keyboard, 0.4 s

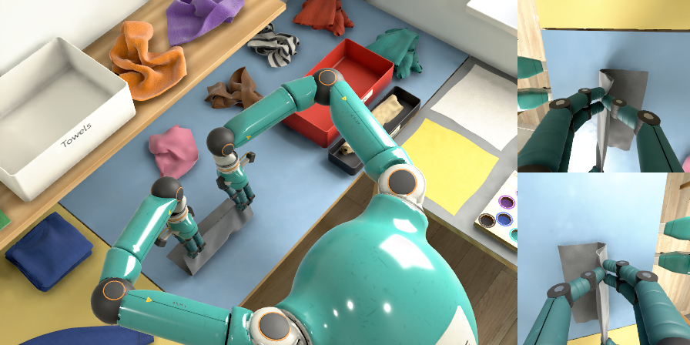R -108 1517 959, 13 98 -12, 74 -18 -65, 0, tips 0 -7 144, 12 7 146, -12 6 145. L -231 1518 822, 12 99 -10, -75 16 65, 0, tips 0 6 144, 12 -7 146, -12 -6 146. Base. Camera 1614, -3 82 57, 100 4 0

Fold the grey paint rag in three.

R> a13 f7 w11 k4 l4 L> a13 f8 w11 k4 l4
